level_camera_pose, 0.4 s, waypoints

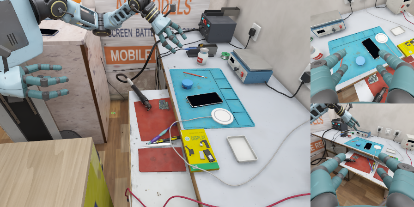R -255 318 430, 84 24 49, 53 -12 -84, 66, tips 19 -41 131, 19 41 132, -19 41 132, -19 -41 131. L 109 341 735, 73 64 -24, -31 0 -95, 65, tips 19 41 131, 19 -40 131, -19 -40 131, -19 40 131. Camera 637, 3 68 73, 100 -4 0
R436579358584524549553488416066t500500500i500500500m500500500r500500500 L527585434573564476469500405065t500500500i500500500m500500500r500500500

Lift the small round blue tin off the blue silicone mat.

R444597372597502525525500403066i500501500m500501500r500499500 L540613431557582497494500400066
